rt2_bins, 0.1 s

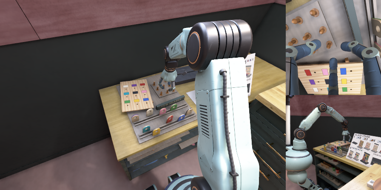R 520 -188 121, 4 -7 -100, -63 77 -8, 41, tips 0 -36 147, 22 13 147, -22 13 147. Base. Camera 46 180 697, 61 -25 -75, -38 -92 0

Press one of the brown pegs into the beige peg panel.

0 133 133 120 127 128 132 201 128 130 128 127 128 128 129 128 128 128 128 128
